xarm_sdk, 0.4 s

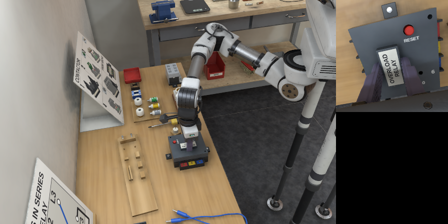R 614 202 68, 1 0 -100, 36 -93 0, 29. Base. Camera 498 966 926, 17 -72 -67, -98 -18 -6
arm.set_servo_cartesian([613.9, 202.4, 68.1, -180.0, -0.4, 21.1])
arm.set_gripper_position(227)
base.move(0.0, 0.0, 0.0)

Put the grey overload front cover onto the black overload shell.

arm.set_servo_cartesian([613.4, 201.2, 70.2, -180.1, 0.2, 20.6])
arm.set_gripper_position(0)
base.move(-0.2, -0.1, 0.0)
